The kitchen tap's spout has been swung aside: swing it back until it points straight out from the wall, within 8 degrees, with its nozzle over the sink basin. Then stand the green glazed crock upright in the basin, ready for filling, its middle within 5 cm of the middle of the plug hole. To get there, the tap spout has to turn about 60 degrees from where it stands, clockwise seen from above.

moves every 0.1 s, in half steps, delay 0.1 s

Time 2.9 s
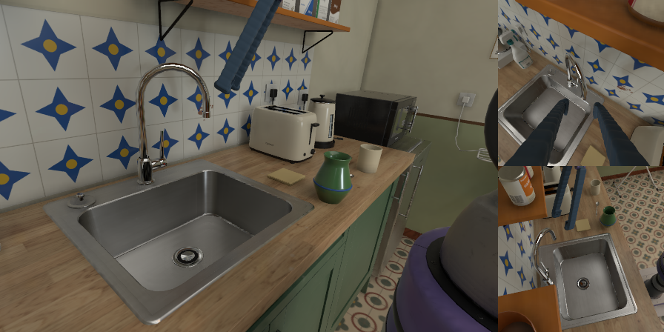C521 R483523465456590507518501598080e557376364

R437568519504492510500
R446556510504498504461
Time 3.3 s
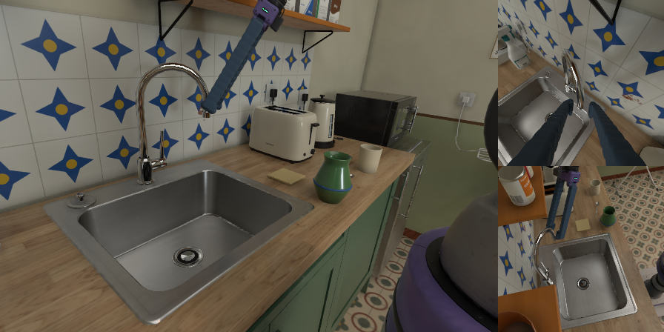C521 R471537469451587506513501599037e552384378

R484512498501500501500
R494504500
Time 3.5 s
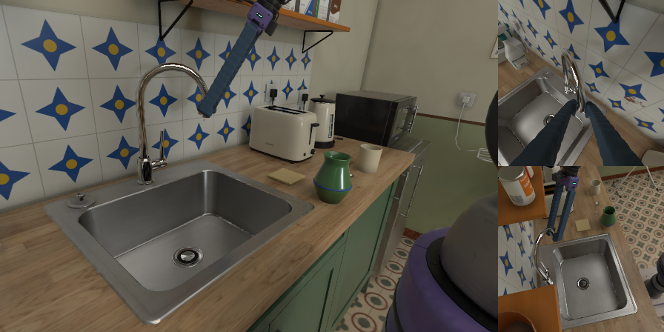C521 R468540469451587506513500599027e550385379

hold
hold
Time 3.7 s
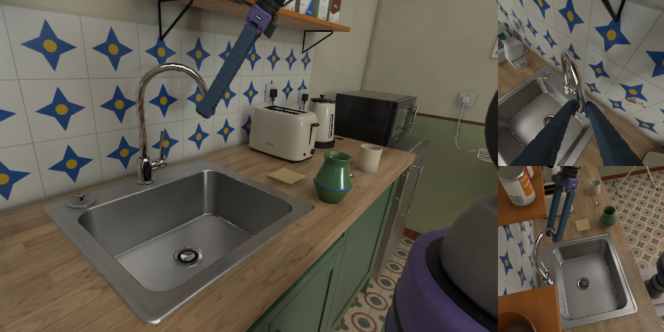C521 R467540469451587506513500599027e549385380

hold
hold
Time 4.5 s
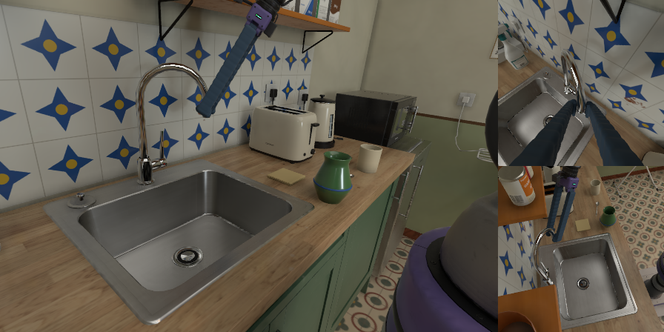C521 R468540469451587506513500599027e549385379

R503496494
R506498480
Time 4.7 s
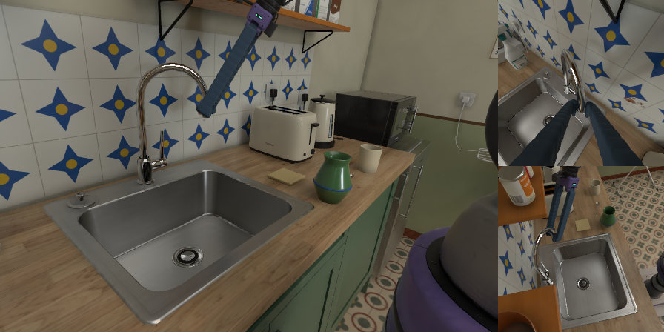C521 R468540469451587506513500599027e549385379

R510500462
R514498442
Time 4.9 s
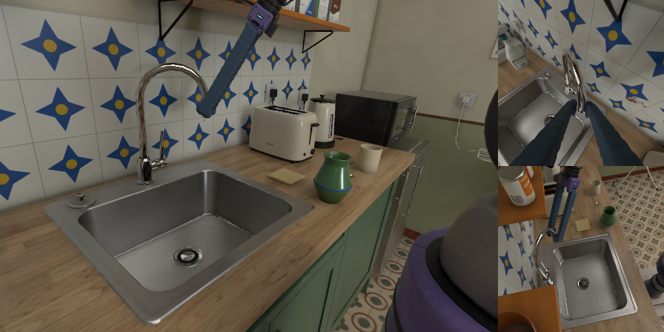C521 R468540467451587507513500599027e550384378

R512496429
R507496421
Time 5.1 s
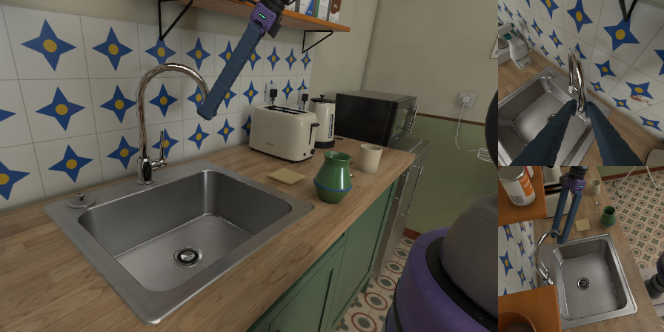C521 R470540460450586507513499599027e551382374

R500496419
R491498419
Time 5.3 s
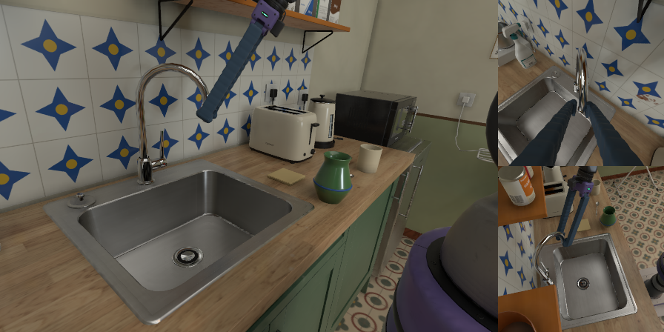C521 R470540452450586508514499599027e552379368

R484498421
R477498422
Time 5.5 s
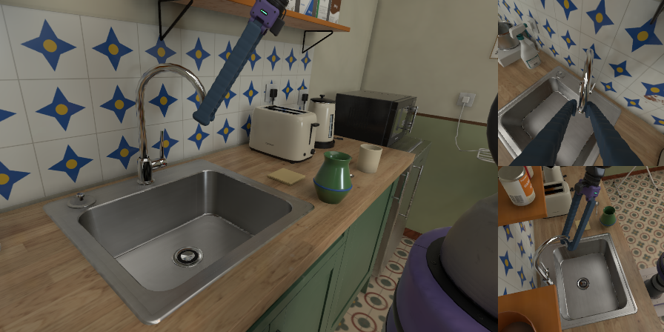C521 R469540443450586508514499599027e552376362

R471496425
R469498430
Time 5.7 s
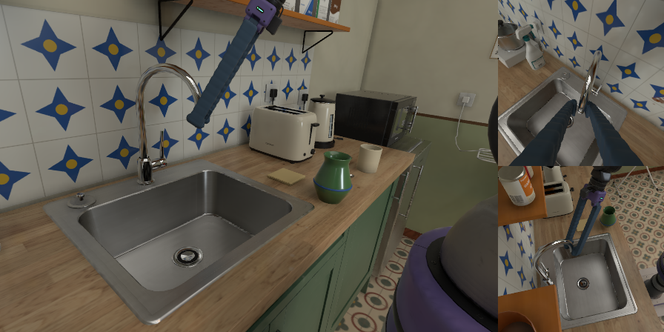C521 R466540435451587508514499599027e552374357

R467496440
R472498457
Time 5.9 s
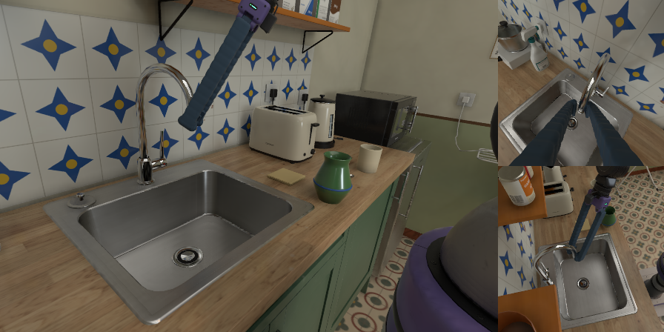C521 R463540427451587508514499599027e551372353

R481498471
R490496487
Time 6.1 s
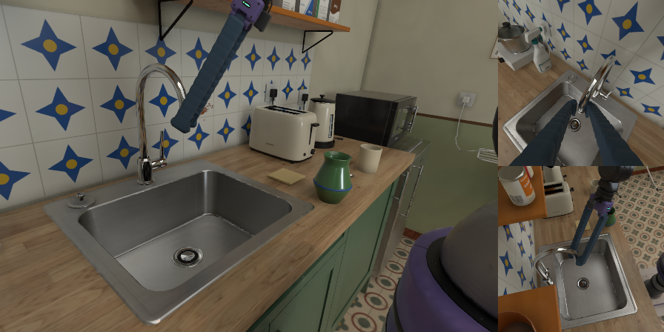C521 R460540423451587508513499599027e550371350

hold
hold
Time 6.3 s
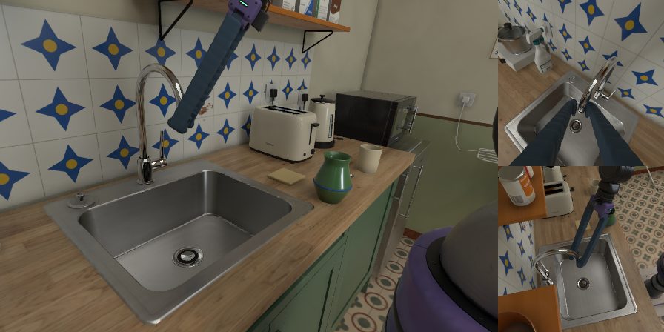C521 R459540422451587507513499599027e550371349

R500498500
hold
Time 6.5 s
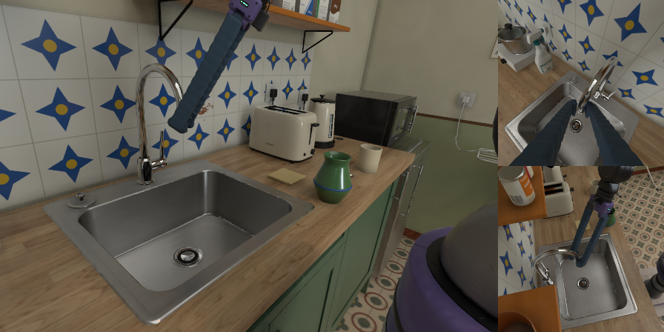C521 R459540422451587507513500599027e550371349

R501498499501500501540
R517496497501500501540
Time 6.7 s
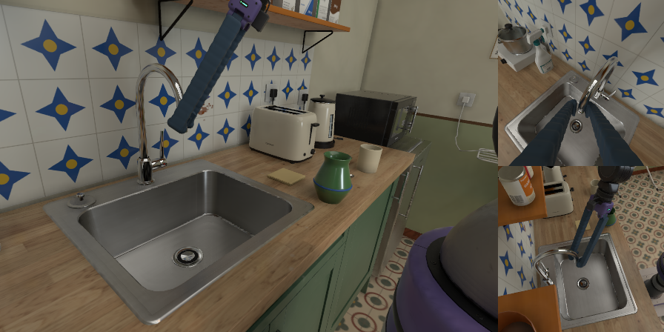C521 R459540422451587507513500599027e550371350

R538496494500500500540
R565498493500502500534
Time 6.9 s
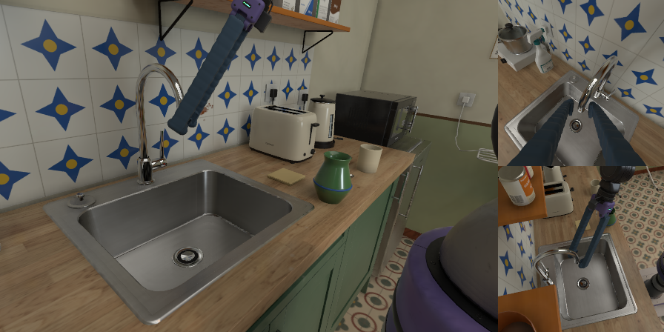C521 R461540422450586507513499599062e551371349

R588502493499502499528
R603502497
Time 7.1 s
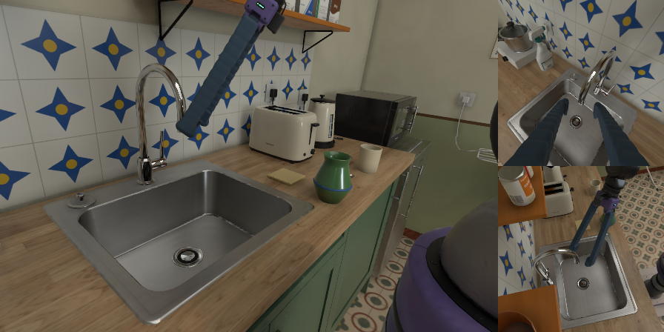C521 R469540421450586507514500599089e554370348

R606504503499502496518
R606508512499502493500
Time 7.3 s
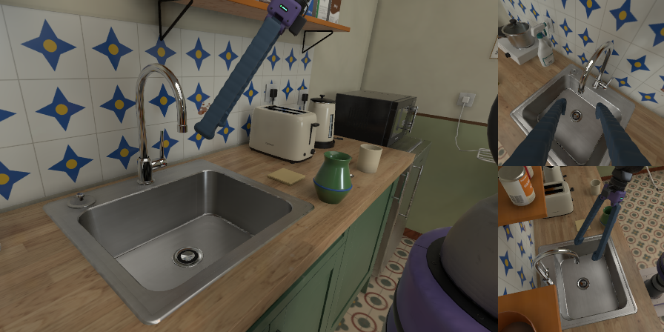C521 R480540422449586507514500599102e559369347

R606510517497502491513
R604512521499504490500
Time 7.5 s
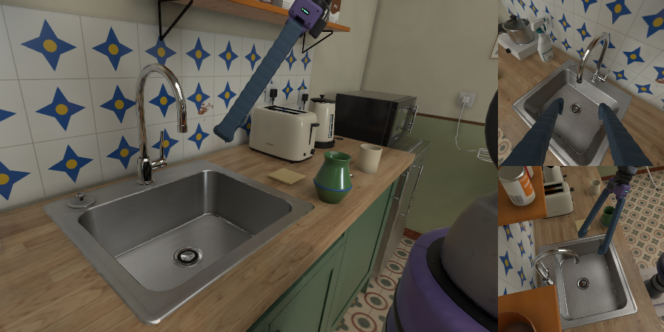C521 R492541423450586508515500599120e563369346

R603514523499504490500
R606512523499504490500
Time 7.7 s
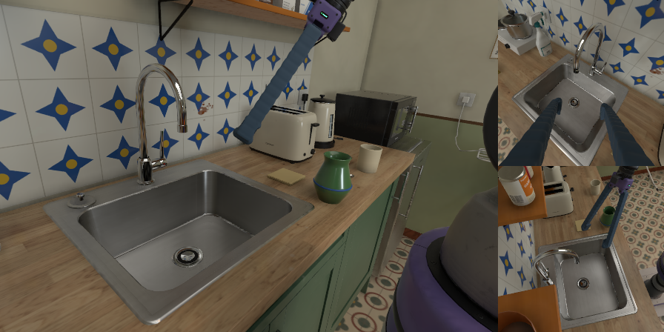C521 R503543426452587508516500599125e566369347

R606512526499504490500
R604512524499504490500
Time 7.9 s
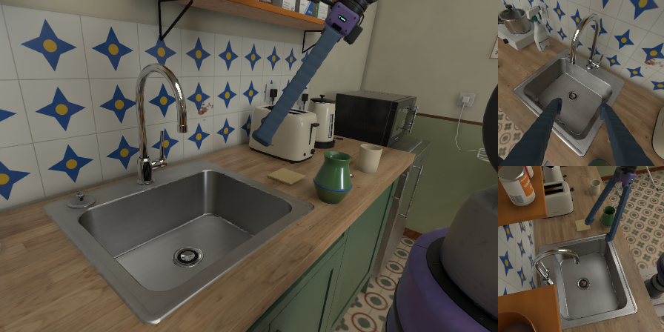C521 R514544429453588508518500598125e570369349

R603512523499504490500
R606514526499504490500
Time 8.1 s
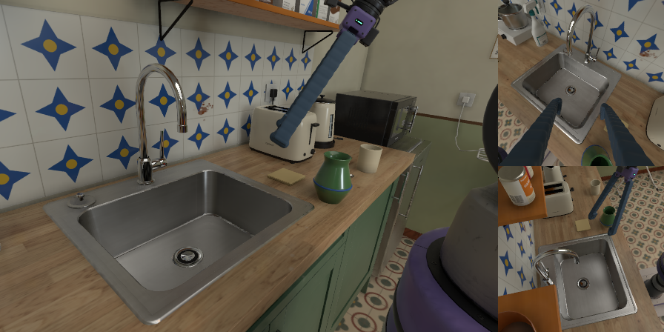C521 R525545431455589508519500598125e573369351

R606514526497504489500
R604512524499504490500
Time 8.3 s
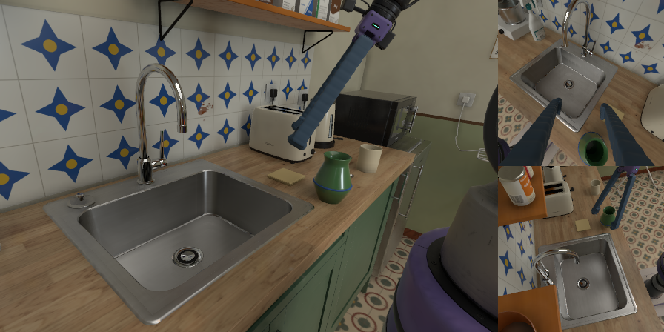C521 R536547434457590509521501598125e577370353

R604512524499504490500
R603512526
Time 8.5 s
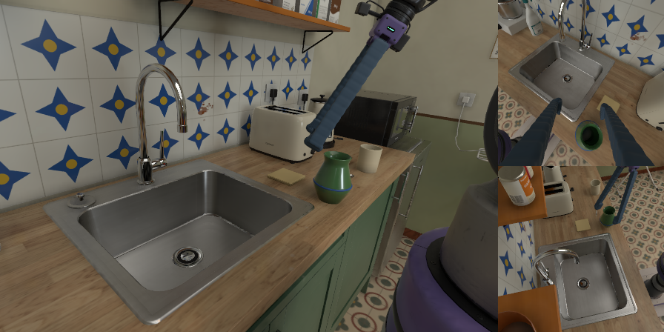C521 R547548436458590509522501598125e581371356

R600512526499502490500
R585510521
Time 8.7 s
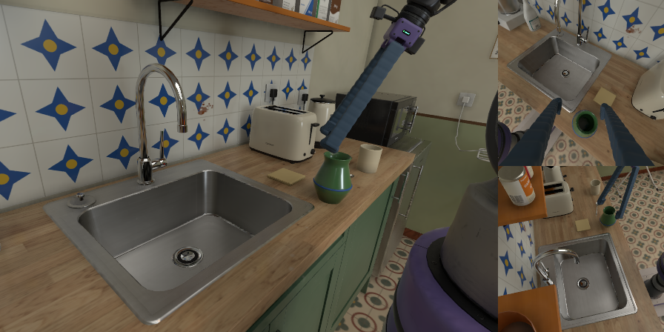C521 R558550439459591509523501597125e585373358

R563506514499502493500
R538504508
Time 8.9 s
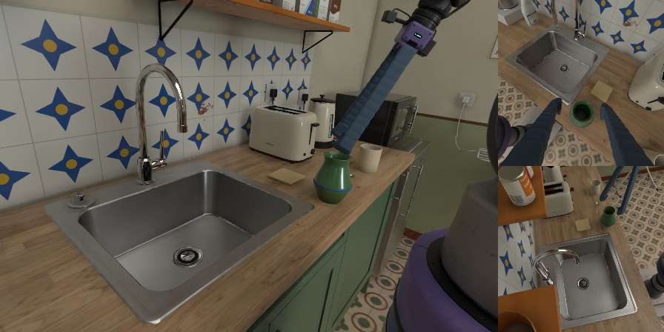C521 R567551441461592509523501597125e589374361

hold
hold
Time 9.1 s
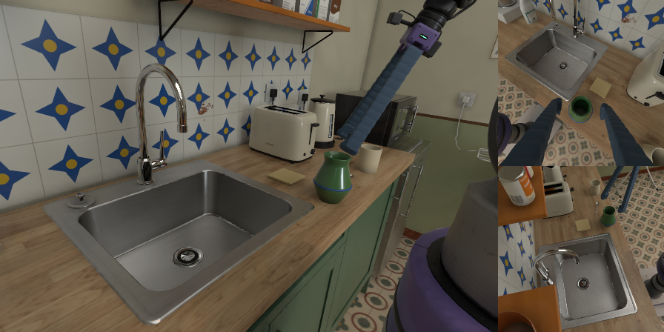C521 R570551442462592508524501597125e591375362

hold
R500500500
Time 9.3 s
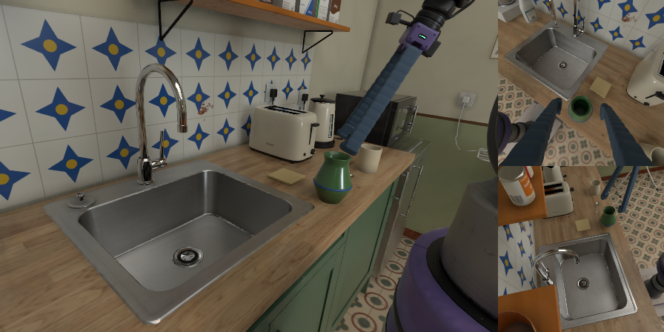C521 R570551442463592508523501597125e590375362

R494518503
R486538505
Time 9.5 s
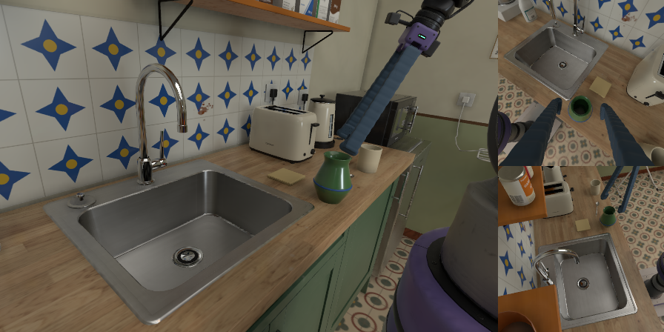C521 R570552442463592509524500597125e590374362

R482558507501500499500
R482568504501500499480
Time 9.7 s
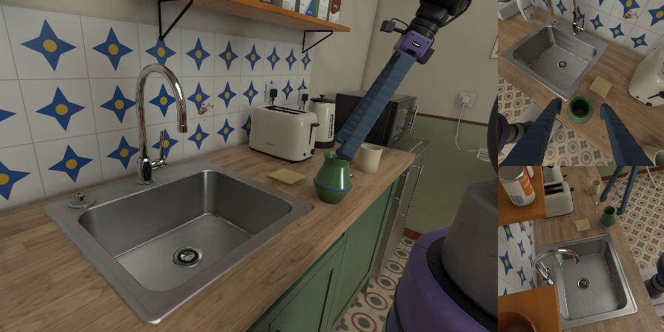C521 R568557443463593508524501597125e590376365

R489558503
R499540501501502499500
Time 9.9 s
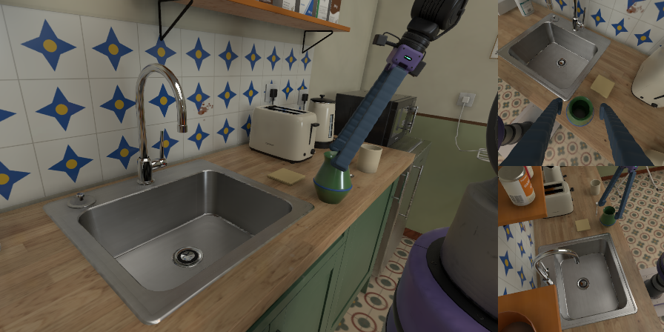C521 R566565443463593508523501597112e590379371

R501518499
hold
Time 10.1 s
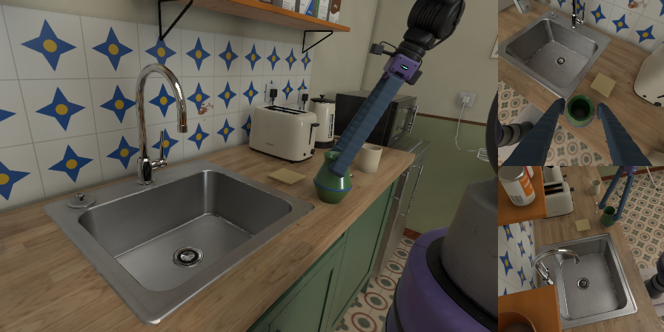C521 R566569444464593509524500597105e591381375

hold
R500496500500500500460
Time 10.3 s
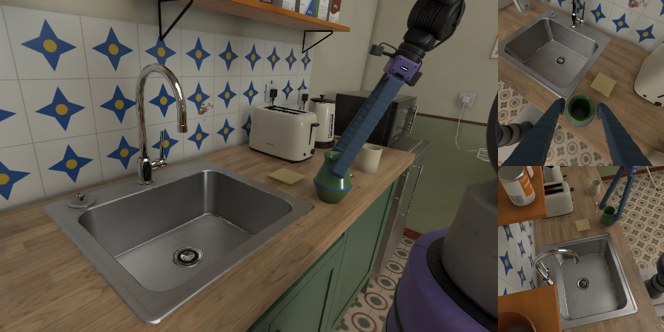C521 R566569444464593509524500597105e591381375

R500496500500500500460
R501498499500500500460
